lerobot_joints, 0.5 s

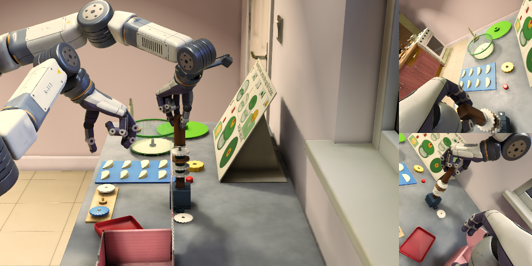R joints 87 53 -68 132 72 -84 53, 448 -127 266, 0 0 -100, 91 42 0, 58, tips 15 10 124, 24 83 126, 6 83 125, -10 40 66, -21 39 60. L joints 110 -1 -122 49 116 -116 163, 599 100 239, 0 0 -100, 54 -84 0, 18, tips 15 -30 123, 24 -63 125, 6 -63 125, -10 -42 56, -22 -42 51. Torso joints 692. Base. Camera 622 -1368 736, 2 94 -34, 100 -2 0
{"right_j1.pos": 86.9, "right_j2.pos": 52.7, "right_j3.pos": -67.5, "right_j4.pos": 132.2, "right_j5.pos": 72.1, "right_j6.pos": -83.9, "right_j7.pos": 53.1, "right_grip.pos": 61, "right_thumb_x.pos": 15.2, "right_thumb_y.pos": 10.2, "right_thumb_z.pos": 124.3, "right_index_x.pos": 23.6, "right_index_y.pos": 83.4, "right_index_z.pos": 125.6, "right_middle_x.pos": 6.0, "right_middle_y.pos": 83.3, "right_middle_z.pos": 125.2, "right_ring_x.pos": -9.9, "right_ring_y.pos": 40.4, "right_ring_z.pos": 66.1, "right_little_x.pos": -21.2, "right_little_y.pos": 39.0, "right_little_z.pos": 59.7, "left_j1.pos": 109.5, "left_j2.pos": -1.1, "left_j3.pos": -122.4, "left_j4.pos": 49.1, "left_j5.pos": 115.9, "left_j6.pos": -115.8, "left_j7.pos": 162.5, "left_grip.pos": 19, "left_thumb_x.pos": 14.9, "left_thumb_y.pos": -30.2, "left_thumb_z.pos": 123.4, "left_index_x.pos": 23.8, "left_index_y.pos": -63.0, "left_index_z.pos": 125.1, "left_middle_x.pos": 6.2, "left_middle_y.pos": -63.3, "left_middle_z.pos": 124.6, "left_ring_x.pos": -10.4, "left_ring_y.pos": -42.2, "left_ring_z.pos": 56.0, "left_little_x.pos": -22.0, "left_little_y.pos": -41.8, "left_little_z.pos": 51.2, "t1.pos": 692.2, "forward.pos": 0.0, "left.pos": 0.0, "turn_left.pos": 0.0}

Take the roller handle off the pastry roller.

{"right_j1.pos": 86.9, "right_j2.pos": 52.6, "right_j3.pos": -67.6, "right_j4.pos": 132.2, "right_j5.pos": 72.1, "right_j6.pos": -83.9, "right_j7.pos": 53.1, "right_grip.pos": 61, "right_thumb_x.pos": 15.3, "right_thumb_y.pos": 9.9, "right_thumb_z.pos": 124.3, "right_index_x.pos": 23.5, "right_index_y.pos": 83.1, "right_index_z.pos": 125.6, "right_middle_x.pos": 5.9, "right_middle_y.pos": 83.5, "right_middle_z.pos": 125.2, "right_ring_x.pos": -10.0, "right_ring_y.pos": 40.8, "right_ring_z.pos": 66.1, "right_little_x.pos": -20.5, "right_little_y.pos": 39.0, "right_little_z.pos": 59.7, "left_j1.pos": 114.8, "left_j2.pos": 1.3, "left_j3.pos": -123.0, "left_j4.pos": 59.5, "left_j5.pos": 110.9, "left_j6.pos": -110.8, "left_j7.pos": 150.7, "left_grip.pos": 3, "left_thumb_x.pos": 17.2, "left_thumb_y.pos": -48.3, "left_thumb_z.pos": 117.3, "left_index_x.pos": 22.3, "left_index_y.pos": -53.1, "left_index_z.pos": 122.0, "left_middle_x.pos": 5.4, "left_middle_y.pos": -55.3, "left_middle_z.pos": 121.5, "left_ring_x.pos": -10.1, "left_ring_y.pos": -42.1, "left_ring_z.pos": 56.1, "left_little_x.pos": -21.6, "left_little_y.pos": -41.8, "left_little_z.pos": 51.1, "t1.pos": 692.5, "forward.pos": 0.0, "left.pos": 0.0, "turn_left.pos": 0.0}
